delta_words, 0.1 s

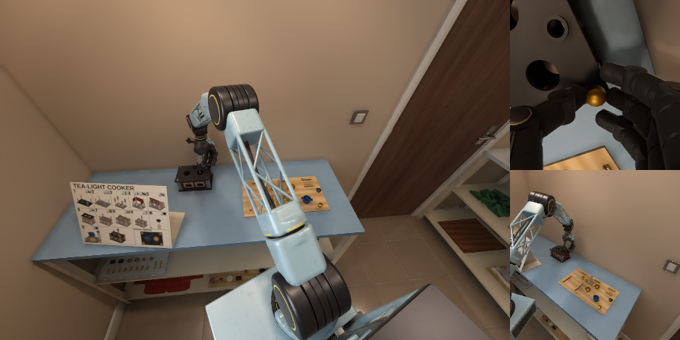R -279 763 834, 1 100 0, 39 0 92, 20, tips 0 -21 176, 30 14 176, 0 22 179, -30 12 176. Base. Camera 1756, 0 70 71, 100 0 0

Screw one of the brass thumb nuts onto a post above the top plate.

R left 1 up 2 away 1 tipaway 0 open 1t500500500i500501500m500501500r500502501 B500500500
